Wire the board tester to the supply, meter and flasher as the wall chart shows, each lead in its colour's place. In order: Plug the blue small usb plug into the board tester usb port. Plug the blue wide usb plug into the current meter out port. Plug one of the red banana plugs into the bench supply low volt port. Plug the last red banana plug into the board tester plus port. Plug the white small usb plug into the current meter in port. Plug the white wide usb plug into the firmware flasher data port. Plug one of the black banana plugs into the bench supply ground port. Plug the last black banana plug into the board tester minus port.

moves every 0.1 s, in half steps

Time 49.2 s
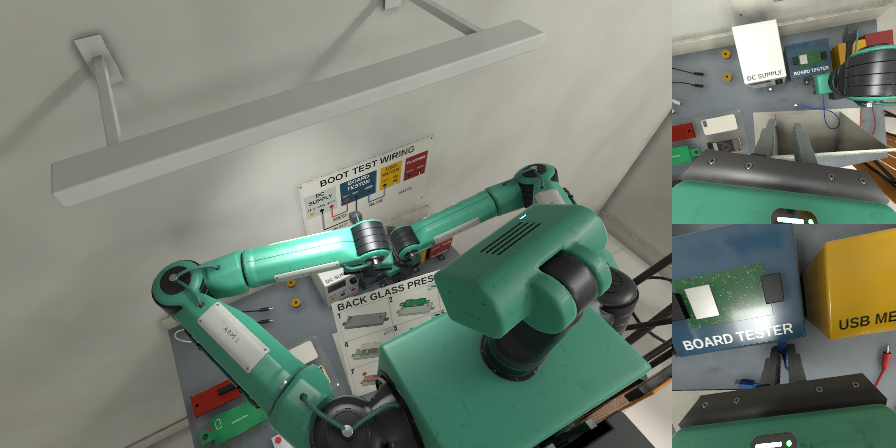C550 R537773415498600507590499544011e625690431 L510714383497597526600500508026e422665345

R489490499
R489488499
R487486500
R487484500
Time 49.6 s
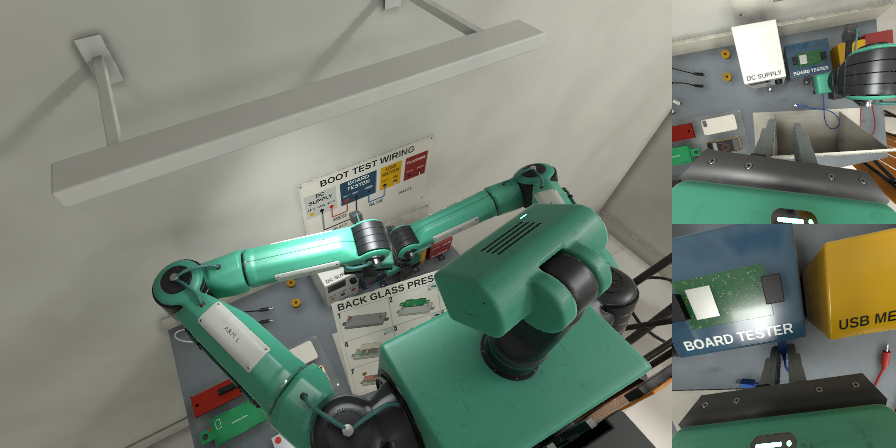C550 R537773415499600506590498544011e625690431 L510714383497597526600501508026e422665345

hold
R490486501
R494488502
R495490504
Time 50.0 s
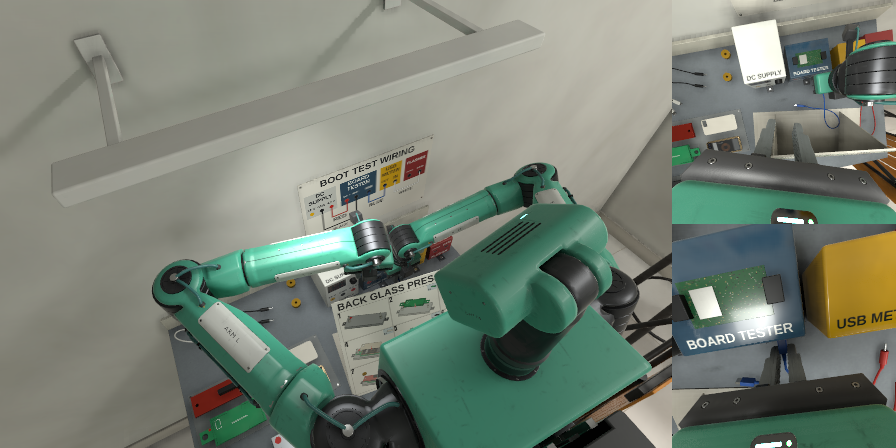C550 R537772415498600506590499544011e625689431 L510714383497597526600501508026e422665345

R497492505
R499492504
R499494504
R499494504
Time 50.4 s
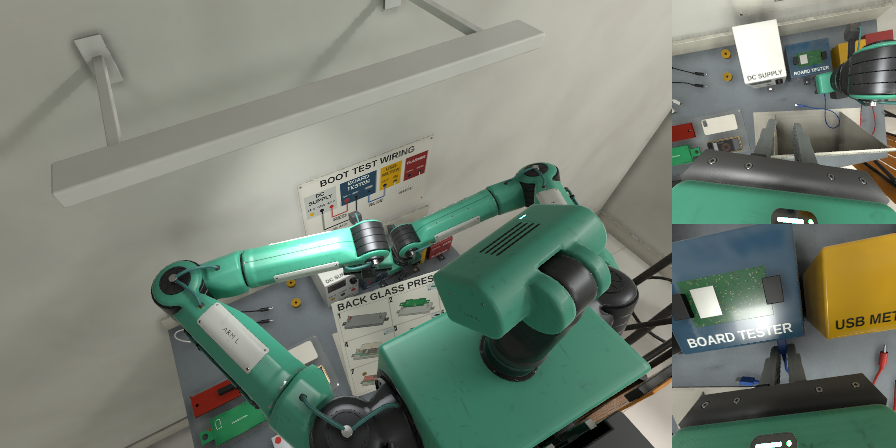C550 R538772415497600506589499545011e626689431 L510714383497597526600500508026e422665345

R498494507
hold
R500494506
R502492506
R503494508
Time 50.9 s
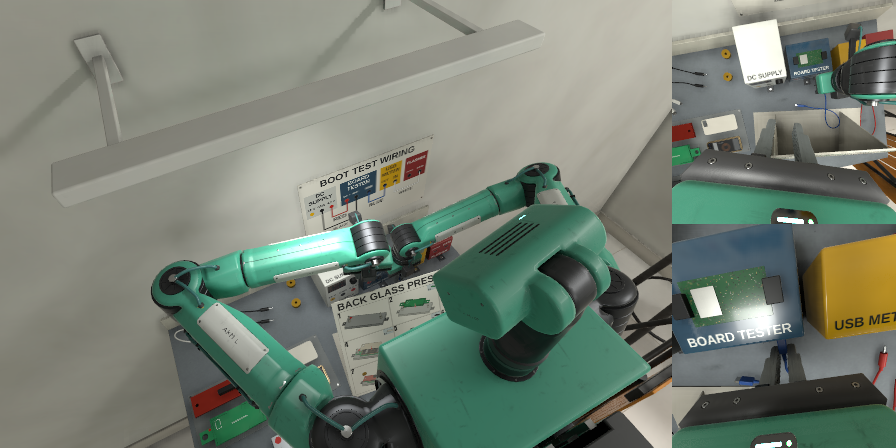C550 R538772415497600506589500546011e626689431 L510714383497597526600500508026e422665345

R504494507
R505494509
R500496506
R498496507
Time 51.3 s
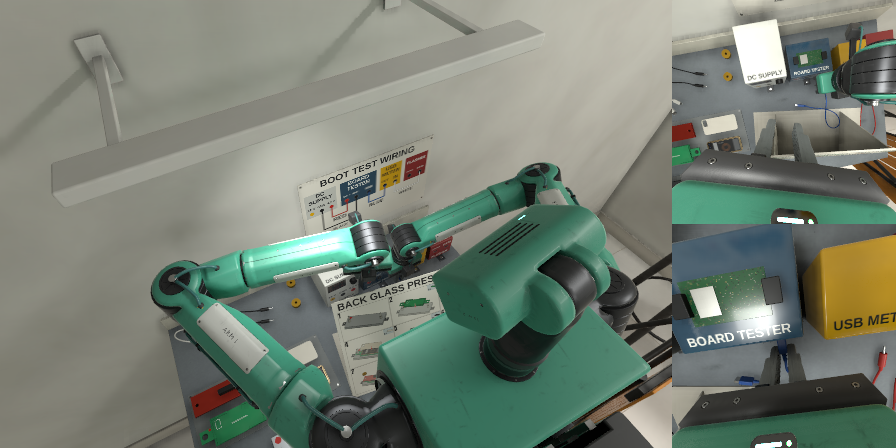C550 R538772415497600506589500546011e627689431 L510714383497596526600500508026e422665345

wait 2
R497496505
R500496506
R503498508
R505500509
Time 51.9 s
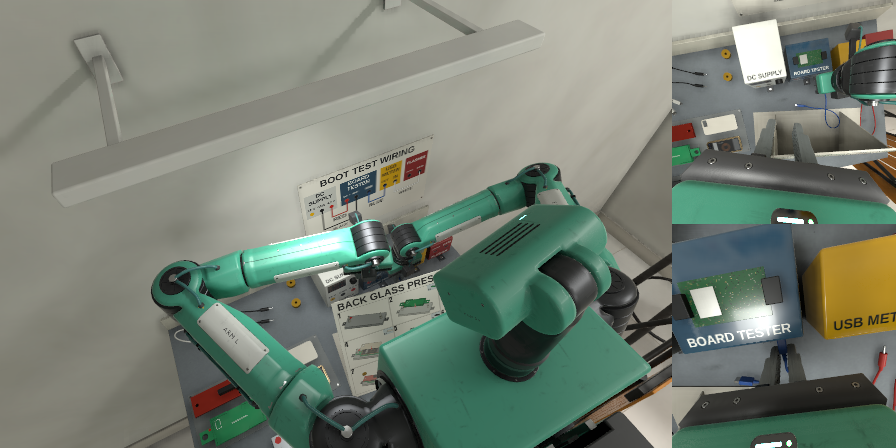C550 R538772415497600506589500546011e627689431 L510714383497596526600500508026e422665345

R505500509503502501500
R508502510
R510504509
R510508511
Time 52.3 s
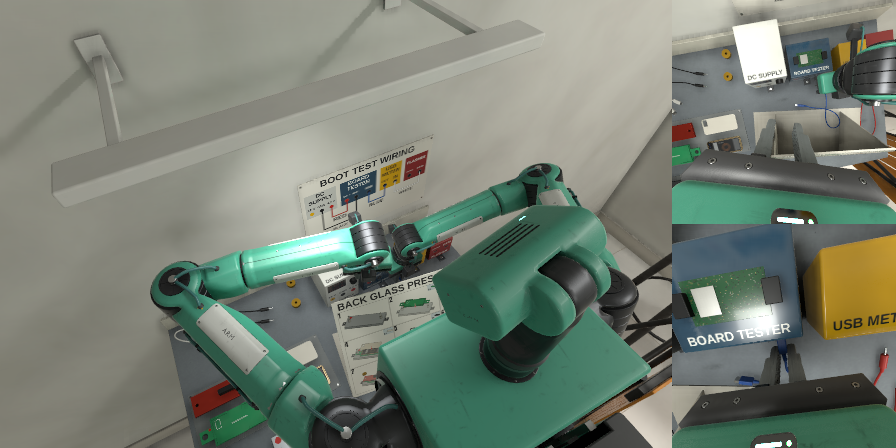C550 R538772415495600507589501546011e628689430 L510714383497596526600500508026e422665345

hold
R507506508
R504504507
R500502506
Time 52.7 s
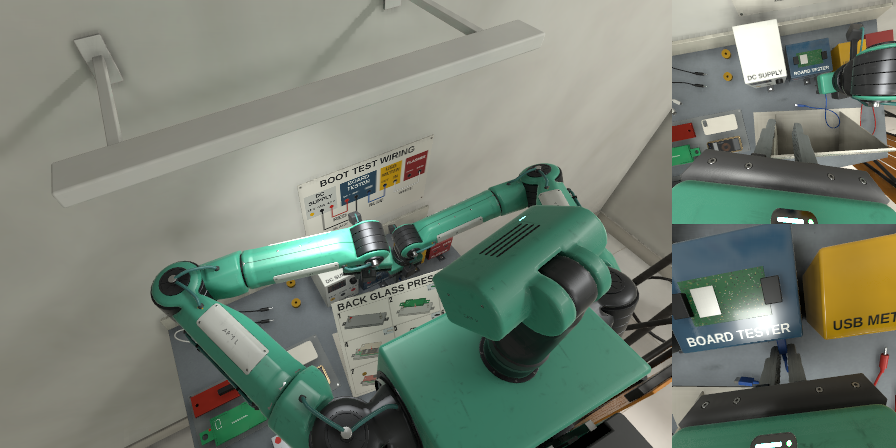C550 R538772415496600507589501546011e628690430 L510714383497596526600500508026e422665345

R499500504
R497498503
R497496503
R497494503
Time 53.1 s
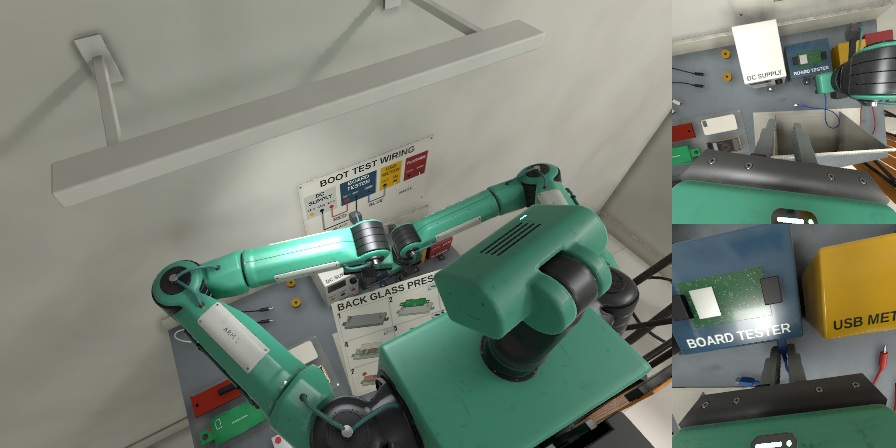C550 R538772415497600506589500545011e627690430 L510714383497597526600500508026e422665345

hold
R497494503
hold
R495496504
R495498504
hold
